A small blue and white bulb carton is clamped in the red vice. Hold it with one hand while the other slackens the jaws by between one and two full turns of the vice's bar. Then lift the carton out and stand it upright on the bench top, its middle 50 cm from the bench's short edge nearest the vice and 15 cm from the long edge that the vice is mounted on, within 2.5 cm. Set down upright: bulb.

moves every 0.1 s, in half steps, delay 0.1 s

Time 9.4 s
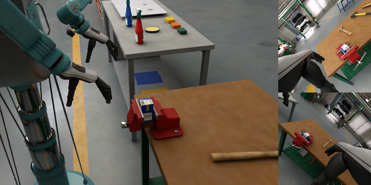C532 R458608415500600500598500521096t515488623i521606624m504606625e412502373 L458611500500600500402500479096t515512623i521394624m504394625e438551567

hold
R505498506t500506501i500494501m500494500 L503502500504506498500
R511494515t500511501i500489501m500488500 L509506501509516494500
R519490526t500508501i500493501m500488500 L516508499513530489500
R527486534t500505500i500495500m500495500 L521512495519540484500
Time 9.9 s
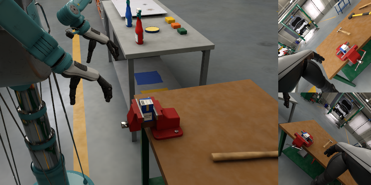C532 R460607417500600500598500521086t515496624i521597626m504598625e413502374 L460612500503600504401504487096t515512623i521394624m504394625e438550567

R537482544t500501500i500499500 L523512492521548481500
R542478552t500510501i500494501m500498500e547494527 L525512486522552476500e506474492
R545476557t500503500i500499500e554488534 L524510480520552475500e504480491
R546476560t500506500i500497500e554486541 L522508476520552472500e498508499
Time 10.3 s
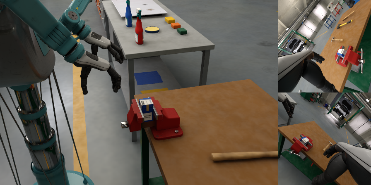C532 R467603427500600500598500521076t515502625i521592626m504594625e421501378 L465614498522596515405518524096t515512623i521394624m504394625e439546565

R547476561t500512500i500492500m500495500e552482547 L520506472518552471500e489534512
R547476561t500501500i500501500m500499500 L517504470518552468500e487548518
R546474560t500494500i500503500m500501500 L514500466517550466500e484550518
R546476560i500504499e539486548 L510498465517548463500e482552519
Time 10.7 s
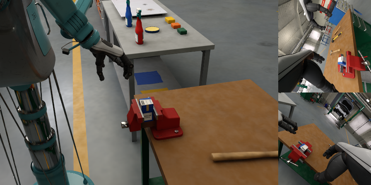C532 R477598440500600500598501520067t515508625i521590626m504591625e433497388 L471614492548586515426531560096t515512623i521394624m504394625e438551567

R546476560e533498536 L506494465516546460500e479552519
R547476558e529506531 L503492465516544460500e478550521
R547474558e529508528 L499490467517542458500e478546516
R547474558e529512528 L497490470518540454500e478540514
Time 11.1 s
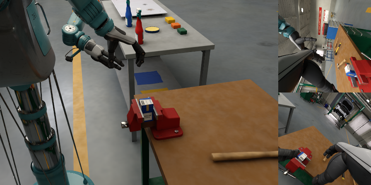C532 R487593452500600500598500521076t515501625i521592625m504592625e441495398 L473612484574567505461538584096t515512623i521394624m504394625e434561570

R547476558e529514528 L491490471519538452500e475542514
R544478559e529518528 L485492472519536452500e476538513
R540478554e527518527 L483494476521532451500e479532509
R536480546e524518522 L481498479523530450500e479530509
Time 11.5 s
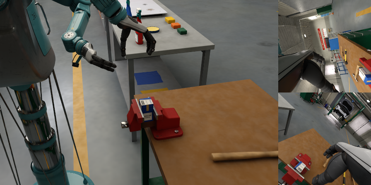C532 R497588465499600500598501521076t515501625i521592625m504592625e447498404 L471609477592538490497532595096t515512623i521394624m504394625e429570573

R530484537e518520516 L477502481525528451500e481526509
R522488528e515514513 L474506484525526454500e485522507
R516492522 L478510486522522462500e487516505
R516492519 L483510490518516471500e489512505
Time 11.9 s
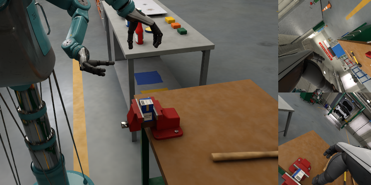C532 R503585472500600500598500521076t515501625i521592625m504592625e451501408 L466609473597509475524510597096t515512623i521394624m504394625e425575575

R510494514 L489506495513510482500e493510503
R505498506
L498500499
hold
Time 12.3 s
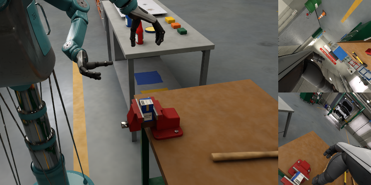C532 R504584474500600500598500521076t515501625i521592625m504592625e452501411 L464610472595500470530500595096t515512623i521394624m504394625e424577575

hold
hold
R500506500 L500506500e489516505
R500514500e500508503 L500514500e476540510
R500524500e499516504 L500524500e470556511
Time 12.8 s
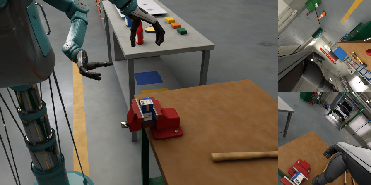C532 R504585474500600500598500521076t515501625i521592625m504592625e452501411 L464611472595500470530500595096t515512623i521394624m504394625e423579576

R500532500e499526504 L500532500e471564509
R500542500e502536504 L502540501e473570507
R500548500e504542505 L500548500e472574505
R500552500e505544503 L500554500e472574502
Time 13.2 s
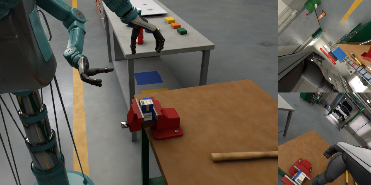C532 R504594474500600500598500521076t515501625i521592625m504592625e453509412 L464620472595500470530500595096t515512623i521394624m504394625e415596578

R500550500e505544503 L500552500e474570501
R500546500e503542502 L500546500e482562502
R501544498e502540501 L500542500e484558501
R501544498e503540500 L500542500e484558501
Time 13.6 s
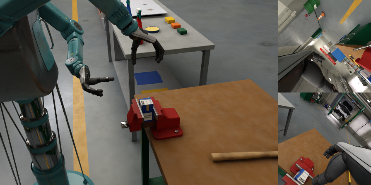C532 R504603474500600500598500521076t515501625i521592625m504592625e453516413 L464629472595500470530500595096t515512623i521394624m504394625e412606578

R500544500e504542501 L500544500e484558501
R500542500e503542500 L500542500e487556501
R500542500e504542501 L500542500e488556499
R500542500e504540501 L500542500e490554500
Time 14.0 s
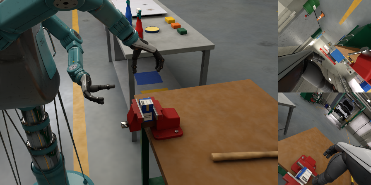C532 R505613474500600500598500521076t515501625i521592625m504592625e454524413 L464638472595500470530500595096t515512623i521394624m504394625e409619578

R500544500e504542501 L500542500e488556499
R500544500e506544499 L500546500e487558498
R500542500e506542499 L500544500e488556499
R500542500e506542499 L500542500e488554499
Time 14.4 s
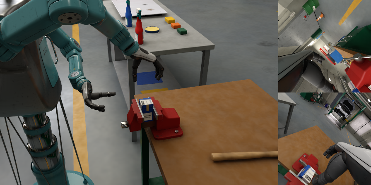C532 R505622474500600500598500521076t515501625i521592625m504592625e455533413 L464647472595500470530500595096t515512623i521394624m504394625e406630578

R500544500e507542500 L500542500e488554499
R500542500e506540499 L500542500e493552500
R500542500e506540499 L500542500e491554499
R500542500499500502500e506542499 L500542500e491554499
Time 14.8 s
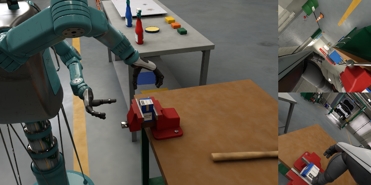C532 R505631474500600500598500521076t515501625i521592625m504592625e456542412 L464656472595500470530500595096t515512623i521394624m504394625e404642577

R500542500e506542499 L500542500e491554499
R500544500e506542499 L500542500e490554497
R500544500e507542497 L500544500e490554497
R500542500e507542497 L500542500e488554496
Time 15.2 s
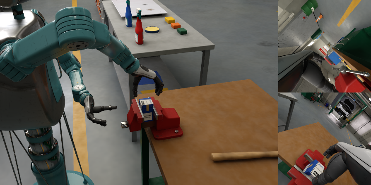C532 R504641474499600500598501521076t515501625i521592625m504592625e458553412 L464667472595500470530500595096t515512623i521394624m504394625e402656577

R500538500e507538497 L500540500e491552499
R500532500e502534497 L500532500e499548502
R500522500e501526496 L498522499e502538501
R500512500501500498500e500514497 L500512500e496524499
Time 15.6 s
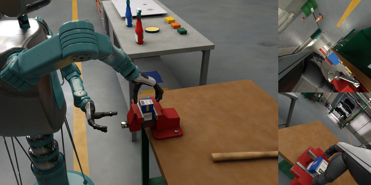C532 R505648474499600500598501521076t515501625i521592625m504592625e459559411 L464673472595500470530500595096t515512623i521394624m504394625e401664577

hold
hold
hold
R500502500 L500502500
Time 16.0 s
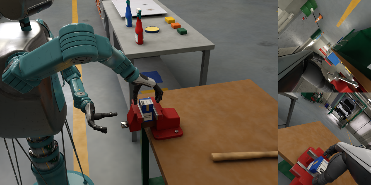C532 R504648474500600500598500521076t515501625i521592625m504592625e458561411 L464674472595500470530500595096t515512623i521394624m504394625e400667577

hold
Ri500497500m500498500
R500504500t500503499i500494500m500495500 L503502500503500500500
R498508499i500494500e505514493 L508506499507500500500
R500510497t500503500i500494500m500495500e507522490 L514510498510500503500
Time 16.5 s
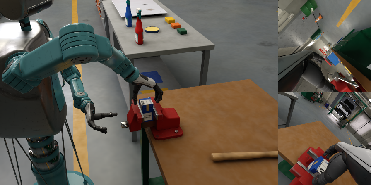C532 R504648474500600500598500521073t515502625i521589625m504590625e458561411 L464674472595500470530499595096t515512623i521394624m504394625e401667577

R500512497t500506500i500494500m500495500e507522490 L520512497515500503500
Rt500506500i500494500m500495500e506518492 L522510496517500504500
R498506499i500495500m500495500e504518491 L524506497517502504500
Rt500505500i500495500m500495500e502510494 L522504496515502503500
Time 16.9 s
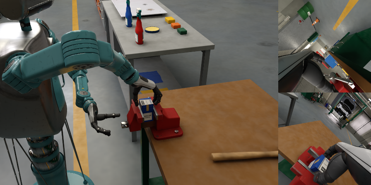C532 R504650474500600500598500521060t515508624i521581625m504584625e460565409 L468676471595505470530491595096t515512623i521394624m504394625e411662577

R500502500t500505500i500495500m500495500 L518504498513500502500
Rt500505500i500495500m500495500 L514504498510500503500
Rt500504500i500501500m500495500 L511504498510500503500
Rt500499500i500501500m500495500 L508506499509500501500
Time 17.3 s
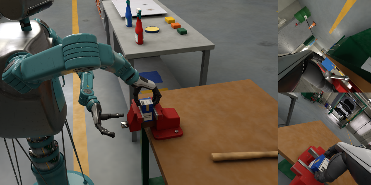C532 R504651474500600500598500521049t515513624i521576625m504578625e460566408 L472677471595510470531482593096t515512623i521394624m504394625e420656577

Rt500501500i500499500m500499500 L506508499508500503500
Rt500507499i500495499m500499499 L503506500
Rt500512499i500492499m500497499
Rt501514499i500491499m500495499
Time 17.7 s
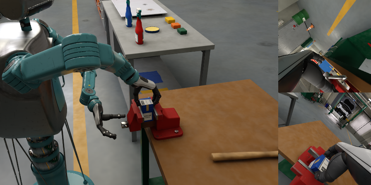C532 R504651474500600500598500521047t515514624i521576625m504576625e460566408 L474679470595513471531478592096t515512623i521394624m504394625e424653576

Rm500495499
Ri500491499m500494499 L500500500501500498500
Rt501513498
L500500500500500500500
L501506498
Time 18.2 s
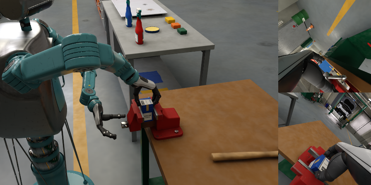C532 R504651474500600500598500521045t515515624i521575625m504575625e460566408 L473678470595512471531477592096t515512623i521394624m504394625e424653576

L505522496
L506534492
L505540486
L505542479
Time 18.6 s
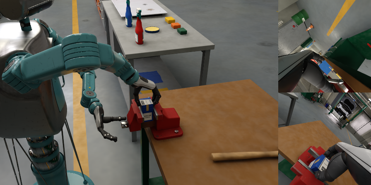C532 R504651474500600500598500521045t515516624i521575625m504575625e460566408 L474682470595512471531477592096t515512623i521394624m504394625e422655574

L507542466
L509540450500500503500
L513532430t504496502
L518514417t504494502
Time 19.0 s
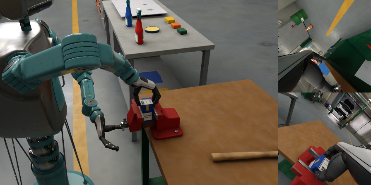C532 R504651474500600500598500521045t515516624i521575625m504575625e460566408 L476691463595513472531477592096t513517621i521394624m504394625e418660565

L517486414t503492503
L515460420t502490503
L512436435t499490503
L507418456t496490503e542460476
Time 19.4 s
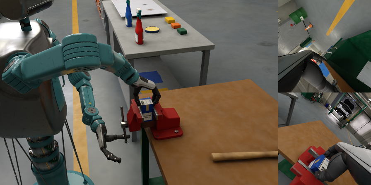C532 R504651474500600500598500521045t515515624i521575625m504575625e460566408 L479690447595513472530478593096t521516622i521394624m504394625e420659549

L500408483t492492502
L493408510t490495501e539470528
L490418537t488499500e530478551
L487434562t487504499e524482569
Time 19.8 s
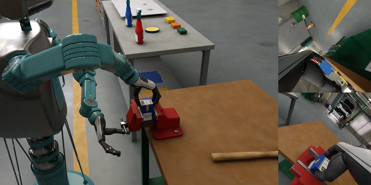C532 R504651474500600500598500521045t515515624i521575625m504575625e460566408 L479671444595514471531479593094t523503625i521394624m504394625e428652551

L485458580t487508497e515486582
L484488587t489512496e500496586
L484518587t493515495e481510582
L486544578501498498500t498516495e463522572
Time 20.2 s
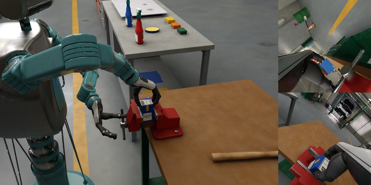C532 R504651474500600500598500521045t515515624i521575625m504575625e460566408 L475665457595513470532478592092t510501625i521394624m504394625e429650564

L490568562t503516495
L495584538t505513496
L500592510t508510497
L506590485t512508499
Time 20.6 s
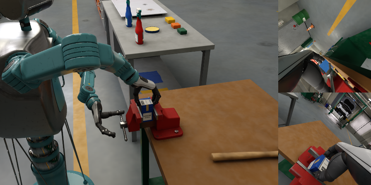C532 R504651474500600500598500521045t515515624i521575625m504575625e460566408 L473676468595512471531477592096t502513621i521394624m504394625e421656574

L510578458t514503501
L515560437t515498502
L515534420t514494504
L516506416t513490505
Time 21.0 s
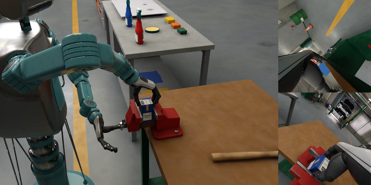C532 R504651474500600500598500521045t515515624i521575625m504575625e460566408 L475691461595512472530477592096t510524617i521394624m504394625e413663562

L517478418t510487506
L514458429t507486505
L507450449t501486505
L503456468t500487504
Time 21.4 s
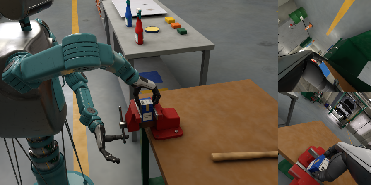C532 R504651474500600500598500521045t515515624i521575625m504575625e460566408 L478688445595513472530477593096t526519620i521394624m504394625e416661547

L500476483t497489503
Lt495493502
Lt491496501
Lt489498501
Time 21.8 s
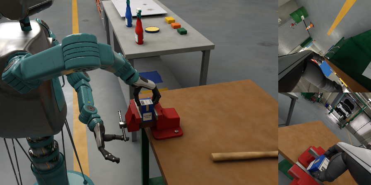C532 R504651474500600500598500521045t515515624i521575625m504575625e460566408 L478683441595513471531478592096t526506624i521394624m504394625e419658544

Lt488499500
Lt490500499
Lt492501499
L500498500t494502499
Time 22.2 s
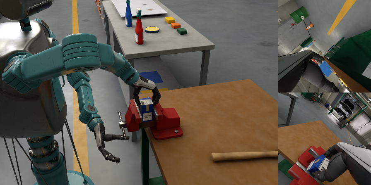C532 R504651474500600500598500521045t515515624i521575625m504575625e460566408 L478683441595513471531478592096t515505625i521394624m504394625e419658544

Lt496503499
Lt497503498
L500500500t498504498
Lt499504498
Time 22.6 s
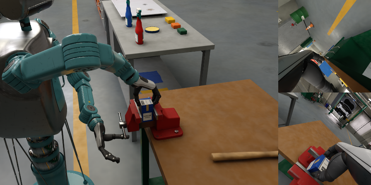C532 R504651474500600500598500521045t515515624i521575625m504575625e460566408 L478683441595513471531478592096t513507624i521394624m504394625e419658544

hold
Lt499502499
Lt499502499
Lt498501499
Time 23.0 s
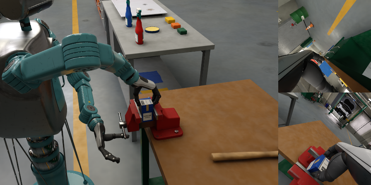C532 R504651474500600500598500521045t515515624i521575625m504575625e460566408 L478683441595513471531478592096t514509622i521394624m504394625e419658544

Lt499500500
R500496500 L495504504t500498501
R497486500e496502492 L484510508
R496474499e493504485 L466512517t501500501
R497462500e490500483 L445506525t501503500
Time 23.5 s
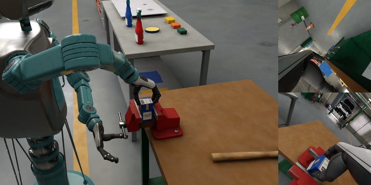C532 R504649474500600500598500521045t515515624i521575625m504575625e460566407 L476684442595513471531478592096t514508623i521394624m504394625e418659545

R500454500e487488488 L438498539t501504500
R500452500e485482494 L449498564
R500452500e483478496 L465500580
R500454500e485482497 L475500583
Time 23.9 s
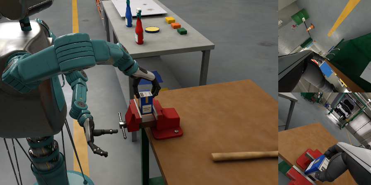C532 R503639474500600500598500521045t515515624i521575625m504575625e457564404 L465684453595513471531477592096t515512623i521394624m504394625e413663556

R500456500 L480500572
R500466500499502502500 L484500557
R500476500 L490500537
L496500517
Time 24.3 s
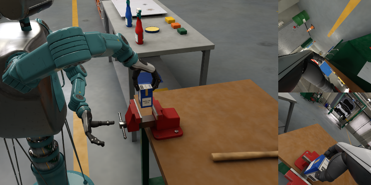C532 R503631474500600500598500520045t515515624i521575625m504575625e454560404 L461684467595513471531477592096t515512623i521394624m504394625e410664572

hold
R500500500
hold
R503500500
R514500488t502514498i499491498m500496499
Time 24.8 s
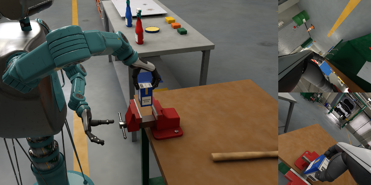C532 R503630474499600500598501520045t515515624i521575625m504575625e453560404 L460684468595513471531478592096t515512623i521394624m504394625e409664574

R530500472
R550500457
R567500445501498498500
R577500434
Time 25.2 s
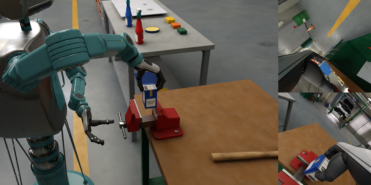C532 R509630469499600500598501520045t516515624i521575625m504575625e453561401 L460684468595513471531477592096t515512623i521394624m504394625e409664574

R581502428
R583510429
R582520431
R578536433
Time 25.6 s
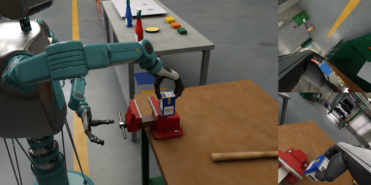C532 R526631454500600500598500521045t516515624i521575625m504575625e453567397 L460684468595513471531477592096t515512623i521394624m504394625e409664574

R573550436
R566562442
R562572448t500514498
R555580454
